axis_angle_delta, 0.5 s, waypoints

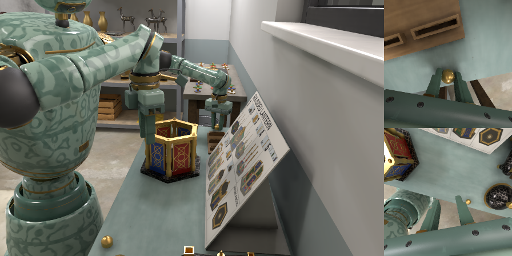R 468 -200 221, 0 0 -100, 64 -77 0, 32. L 561 420 14, -1 0 -100, -95 30 1, 25. Base. Camera 709 -824 516, -19 91 -38, 98 22 3

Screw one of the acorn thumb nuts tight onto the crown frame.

right position: 0.0 0.0 0.0
left position: -1.1 -2.9 6.9; rotation: 0.00 -0.01 1.00 18.7; gripper: 1.9
base: 0.0 0.0 0.0
